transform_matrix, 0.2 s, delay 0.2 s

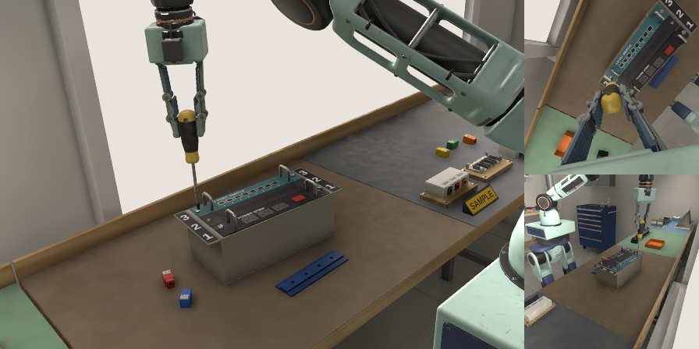R 665 105 289, -1 1 -100, -69 -72 0, 31. Base. Camera -154 602 639, 70 -57 -44, -65 -76 -6
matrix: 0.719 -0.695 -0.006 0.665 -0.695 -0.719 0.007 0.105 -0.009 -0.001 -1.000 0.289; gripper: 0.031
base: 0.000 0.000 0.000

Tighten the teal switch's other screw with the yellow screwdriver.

matrix: 0.407 -0.913 -0.009 0.664 -0.913 -0.407 0.004 0.105 -0.008 0.006 -1.000 0.283; gripper: 0.000
